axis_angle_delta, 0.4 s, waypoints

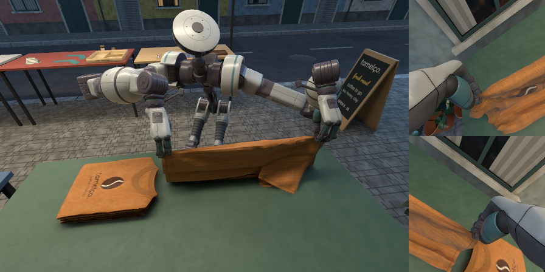R 750 62 204, -1 0 -100, 91 42 -1, 0, tips 20 47 154, 30 59 154, 5 61 154. L 499 615 206, -1 0 -100, -91 -41 1, 0, tips 20 -45 153, 28 -65 155, 6 -64 154. Base. Camera 1234 371 690, -76 -25 -60, -30 95 -2

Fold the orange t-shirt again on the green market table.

right position: 1.7 0.7 -1.8; rotation: -0.49 0.87 0.00 3.2; thumb: 0.5 3.6 -1.6; index: -0.2 -2.0 -0.9; middle: 0.2 -1.0 -0.5
left position: 1.6 0.8 -1.8; rotation: -0.44 0.90 0.00 3.1; thumb: 0.5 -3.4 -1.5; index: 0.1 2.3 -1.1; middle: 0.1 1.0 -0.5
